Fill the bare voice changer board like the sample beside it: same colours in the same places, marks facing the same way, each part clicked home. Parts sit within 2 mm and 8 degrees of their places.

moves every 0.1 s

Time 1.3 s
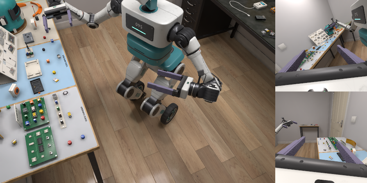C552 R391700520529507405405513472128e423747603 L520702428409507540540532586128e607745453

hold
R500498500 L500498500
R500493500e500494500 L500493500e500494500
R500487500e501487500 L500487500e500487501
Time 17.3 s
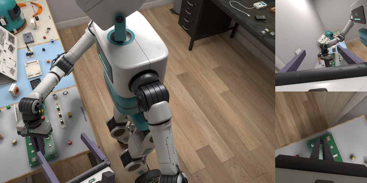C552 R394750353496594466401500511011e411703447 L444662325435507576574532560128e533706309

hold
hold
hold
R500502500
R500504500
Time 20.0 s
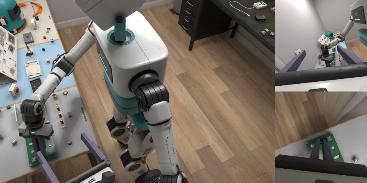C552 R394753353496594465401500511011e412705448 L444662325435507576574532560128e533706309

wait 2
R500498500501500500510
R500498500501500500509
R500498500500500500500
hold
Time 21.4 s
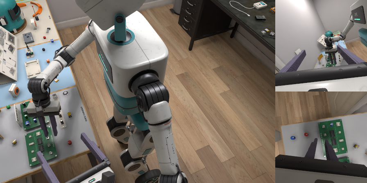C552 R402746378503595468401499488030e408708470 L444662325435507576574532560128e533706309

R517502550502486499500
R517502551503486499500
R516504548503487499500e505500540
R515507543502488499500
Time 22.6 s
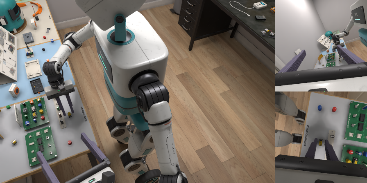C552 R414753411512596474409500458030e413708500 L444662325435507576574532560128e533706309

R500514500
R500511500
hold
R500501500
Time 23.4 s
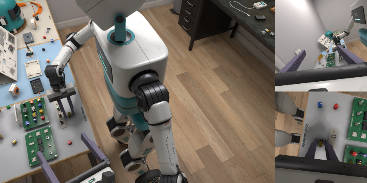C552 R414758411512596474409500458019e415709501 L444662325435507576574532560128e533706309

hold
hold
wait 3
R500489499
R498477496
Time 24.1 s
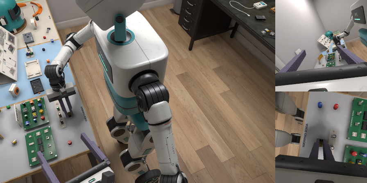C552 R414756411512596474409500458014e414709500 L444662325435507576574532560128e533706309

R492472484
R486474470
R482483460500501500500
R480492455
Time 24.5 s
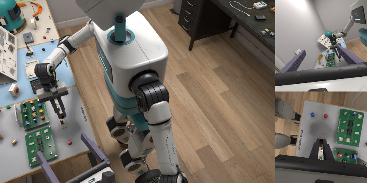C552 R408746399512596475409500458014e407706487 L444662325435507576574532560128e533706309

R478497453
R477499452e496493454
R478501452499501501500
R478502453
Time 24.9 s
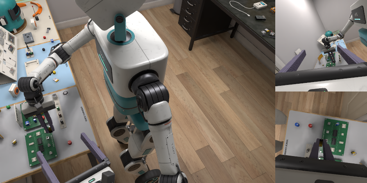C552 R398745378512596475409501459014e404702466 L444662325435507576574532560128e533706309

R479505457499501501500
R482509463
R488515476
R494518489
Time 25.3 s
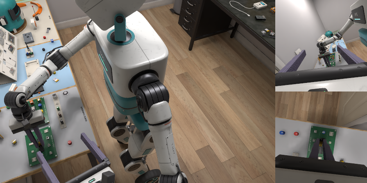C552 R391749363512596475409501459014e405697450 L444663324435507576574532560128e533706309

R497513497
hold
hold
hold
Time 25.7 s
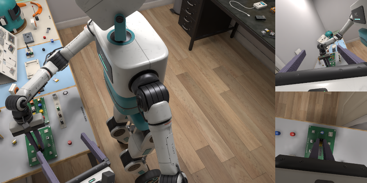C552 R390752362511596474409500459014e405698450 L444662325435507576574532560128e533706309

R500502500
R501504500
R501503500
R500501500
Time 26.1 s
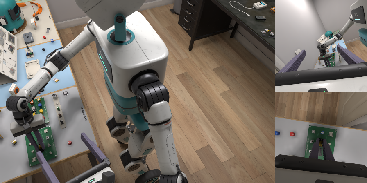C552 R390753362511596474409500459014e406698450 L444662325435507576574532560128e533706309

R500503500
R500506500
hold
hold
hold
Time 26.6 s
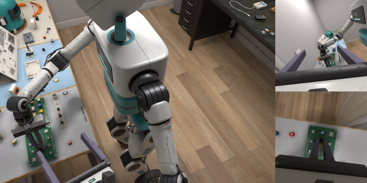C552 R390754362511596474409500459014e406698450 L444662325435507576574532560128e533706309

R500502500500501500510
R500502500500501500507
hold
hold
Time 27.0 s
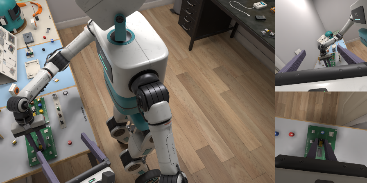C552 R390754362511596474408500460021e406699450 L444663325435507576574532560128e533706309

R500501500
hold
R500497499
R501493497
R501492496
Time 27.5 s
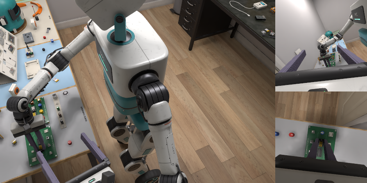C552 R390753361511596474408500460021e406698450 L444662325435507576574532560128e533706309

hold
R500500500
R500501500500500500478
hold
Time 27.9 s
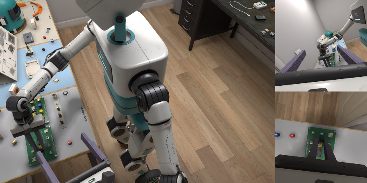C552 R390752361511596474408500460021e406698449 L444662325435507576574532560128e533706309

hold
hold
hold
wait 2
R500502500
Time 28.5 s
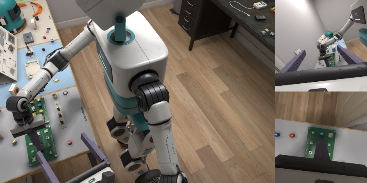C552 R391752361511596474408500460000e406698449 L444662325435507576574532560128e533706309

R500505501
R500510501
R500515502
R501520503
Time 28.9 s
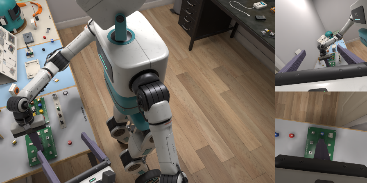C552 R391753361511596472408499460000e406698450 L444662325435507576574532560128e533706309

R501525503502500499500
R501525503
R501524503
R501517502
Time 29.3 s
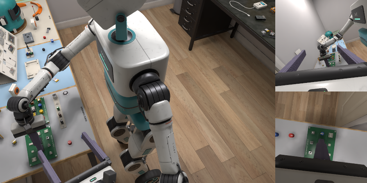C552 R391753361511596473408499460000e406698450 L444662325435507576574532560128e533706309

R500510502e504505499
R500502501
R500496500
R500495500
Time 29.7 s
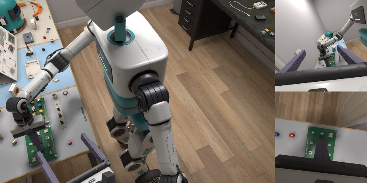C552 R390753361512596474408500460000e406698449 L444663324435507576574532560128e533706309

hold
hold
hold
R507489504499502500532
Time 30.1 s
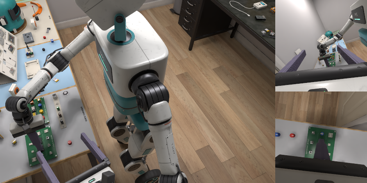C552 R391752361511596474408500460000e406698449 L444662325435507576574532560128e533706309

R517480508499504500500
R530484513499506500500
R542494518499508499500
R547500520499509499500e512524522
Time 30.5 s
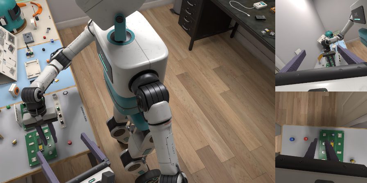C552 R403746366509595471405499469032e407703457 L444662325435507576574532560128e533706309

R547500520499509499500e514524519
R547500520499508499500e515521517
R545501520499508499500e515519515
R541504518499508499500e512514514
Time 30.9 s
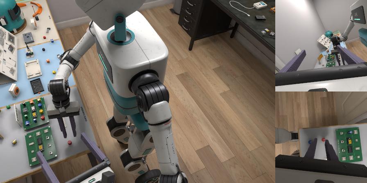C552 R426746376505594467401499483032e413712465 L444662325435507576574532560128e533706309

R536508515499507499500e505507513
R524513510499505499500e503505512
R513516506
R505511502500501499500
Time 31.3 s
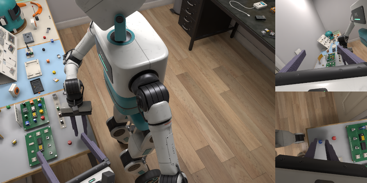C552 R435752380503594466401500490032e416716470 L444662325435507576574532560128e533706309

R502504501
R500501500
hold
hold
hold
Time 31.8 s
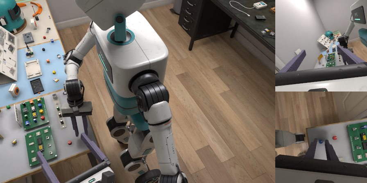C552 R436752380503594466400500490032e417716471 L444662325435507576574532560128e533706309

R500507500500499500500
R500514500500498500500
R499515500
R500512500
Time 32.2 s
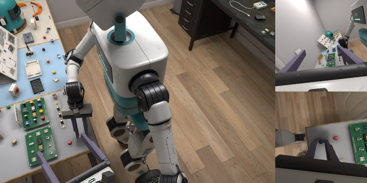C552 R435756379504594466401500488032e417717472 L444662325435507576574532560128e533706309

R500507501
hold
hold
R500500500500500500468
hold
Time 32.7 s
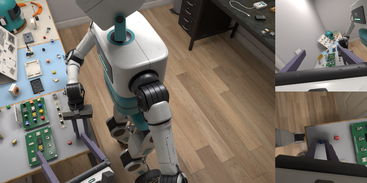C552 R435758380504594466401500488032e418717473 L444662325435507576574532560128e533706309

hold
hold
hold
hold
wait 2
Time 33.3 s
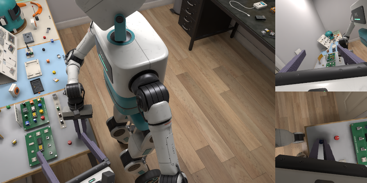C552 R435758380504594466401500489016e418717473 L444662325435507576574532560128e533706309

R499489500
R497478499
R485474498500503500500
R472474497500505500500
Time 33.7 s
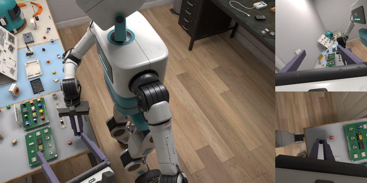C552 R431749379503594465400500491016e415715471 L444662325435507576574532560128e533706309

R461482496501506500500
R454492495501507500500
R451497495500508500500e492492502
R451499496499508501500
